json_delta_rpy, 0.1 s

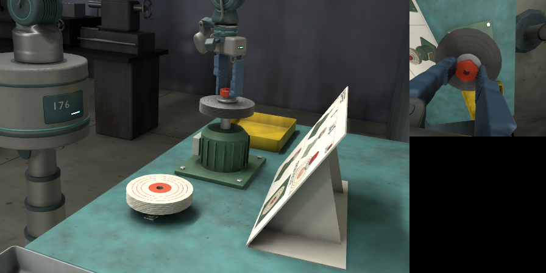R 662 163 223, 1 1 -100, -97 22 0, 43. Camera 1328 -778 489, -57 75 -33, 78 62 5

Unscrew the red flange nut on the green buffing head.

{"arm": {"position": {"x": 1.2, "y": -4.1, "z": 0.1}, "rotation": {"roll": -0.1, "pitch": 0.1, "yaw": 12.6}, "grip": 0.37}}
